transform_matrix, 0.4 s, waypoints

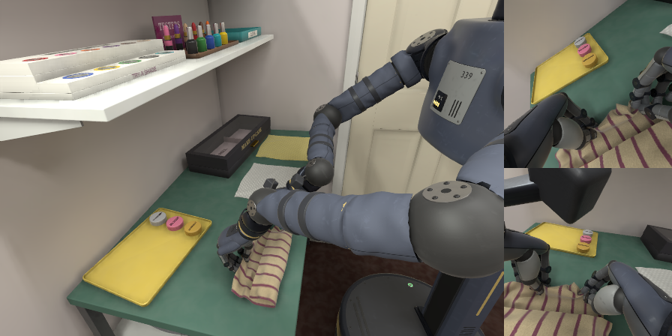R 559 63 504, 29 38 -88, 87 -48 8, 0, tips 13 50 122, 21 59 125, 5 59 124, -12 55 122, -28 57 110. L 605 151 488, -16 -7 -98, -96 25 14, 0, tips 16 -40 125, 25 -49 125, 4 -47 125, -13 -47 122, -28 -49 110. Base. Camera 524 623 1021, 8 -86 -50, -100 -6 -6
right matrix: 0.397 0.872 0.287 0.559 0.790 -0.483 0.377 0.063 0.467 0.077 -0.881 0.504; gripper: 0.000; thumb: 0.013 0.050 0.122; index: 0.021 0.059 0.125; middle: 0.005 0.059 0.124; ring: -0.012 0.055 0.122; little: -0.028 0.057 0.110
left matrix: -0.235 -0.959 -0.159 0.605 -0.966 0.249 -0.069 0.151 0.106 0.138 -0.985 0.488; gripper: 0.000; thumb: 0.016 -0.040 0.125; index: 0.025 -0.049 0.125; middle: 0.004 -0.047 0.125; ring: -0.013 -0.047 0.122; little: -0.028 -0.049 0.110
base: 0.000 0.000 0.000

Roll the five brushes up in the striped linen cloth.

right matrix: 0.394 0.871 0.292 0.559 0.793 -0.483 0.371 0.062 0.465 0.086 -0.881 0.504; thumb: 0.019 0.074 0.108; index: 0.020 0.043 0.119; middle: 0.005 0.053 0.121
left matrix: -0.238 -0.963 -0.129 0.603 -0.966 0.249 -0.074 0.152 0.103 0.107 -0.989 0.489; thumb: 0.017 -0.063 0.115; index: 0.019 -0.037 0.120; middle: 0.005 -0.042 0.123
